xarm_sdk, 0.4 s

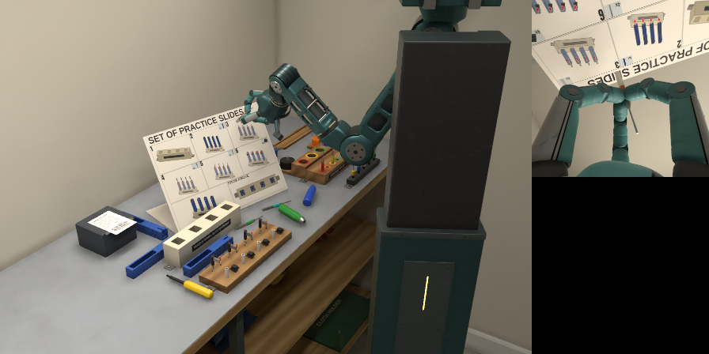R 304 478 281, 49 73 -48, -32 66 68, 3, tips 0 -3 139, 12 7 137, -11 6 137. Base. Camera -1316 272 922, 88 8 -46, 8 -100 -2
arm.set_servo_cartesian([304.4, 478.0, 281.5, 124.8, 33.7, 167.2])
arm.set_gripper_position(16)
arm.move_thumb(0.0, -2.9, 139.2)
arm.move_index(11.8, 6.8, 136.7)
arm.move_middle(-10.9, 6.3, 136.8)
base.move(0.0, 0.0, 0.0)

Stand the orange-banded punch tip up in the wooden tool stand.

arm.set_servo_cartesian([381.1, 459.0, 327.5, 109.1, 13.4, 137.5])
arm.set_gripper_position(0)
arm.move_thumb(0.0, 4.1, 134.1)
arm.move_index(-0.2, 2.8, 127.8)
arm.move_middle(1.1, 2.3, 127.9)
